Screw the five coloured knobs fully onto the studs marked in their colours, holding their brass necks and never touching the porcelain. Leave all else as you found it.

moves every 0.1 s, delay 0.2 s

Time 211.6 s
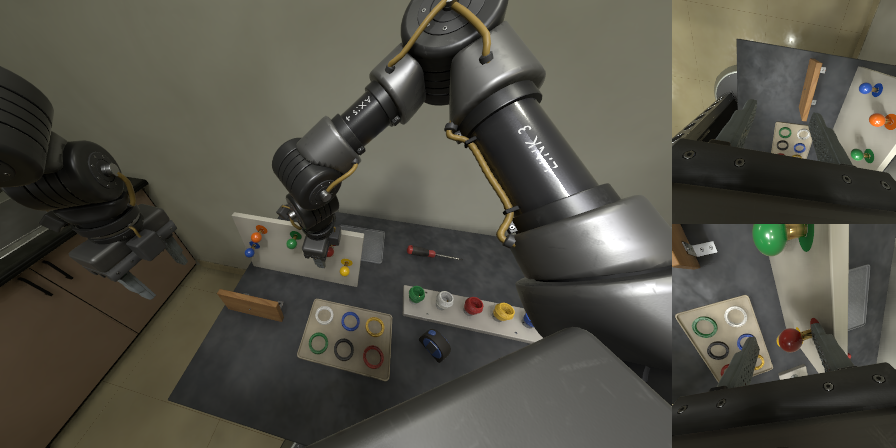C545 R492616342506597525521474594064e533508335 L422590307500600500530500595064e376504268 E481545

R510504497
hold
hold
hold
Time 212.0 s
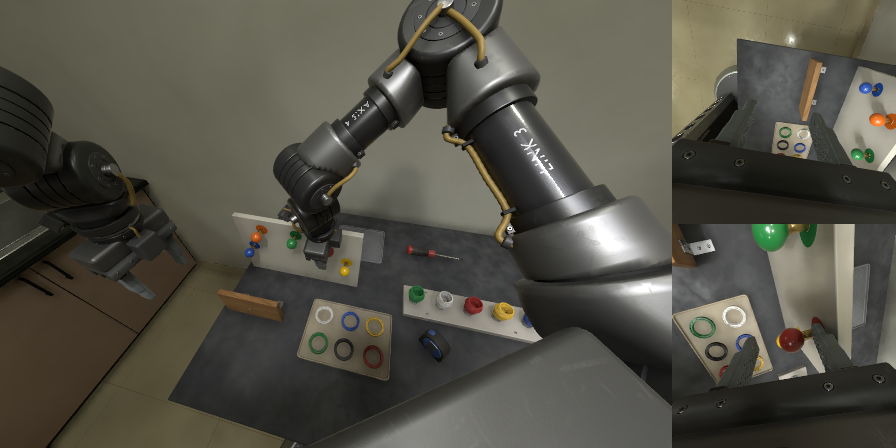C544 R494617342506596526521473594065e533509335 L421590307500600500530500595064e376504269 E481545

R506504498
R510503497
R509500498
R502496499
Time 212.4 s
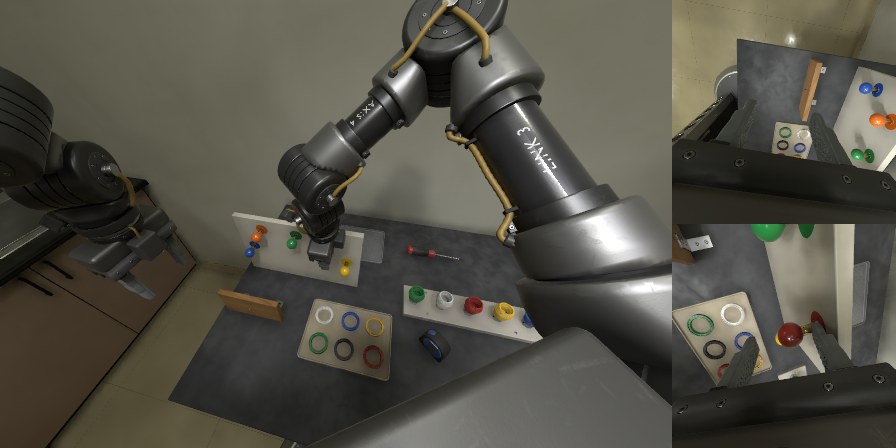C544 R496617341506596527521473594065e534509335 L422590307500600500530500595064e376504269 E481545

R491496501
R483498503
R486504503
R494507501
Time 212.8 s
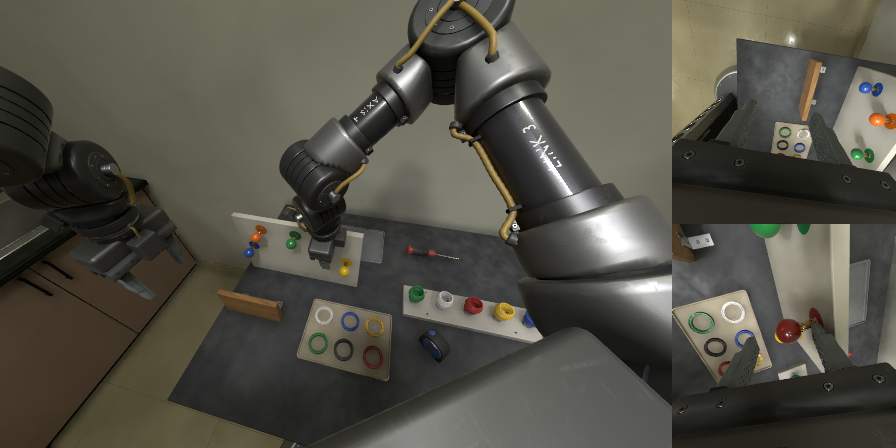C545 R494616341506597525521474594064e535508335 L421590307500600500530500595064e376504268 E481545

R504506499
R511504498
R515504497
R515504497
